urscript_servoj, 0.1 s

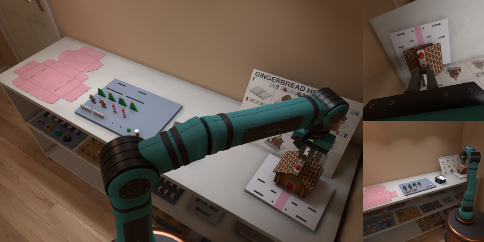R joints 55 1 96 0 83 -31, 412 -492 191, 0 0 -100, 41 91 0, 14. Camera -227 -277 959, 66 21 -72, 25 -97 -5
servoj([0.9528, 0.0109, 1.6741, 0.0051, 1.4539, -0.5360])
rq_move(222)

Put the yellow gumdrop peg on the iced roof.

servoj([0.9517, 0.0098, 1.6797, 0.0053, 1.4494, -0.5350])
rq_move(254)
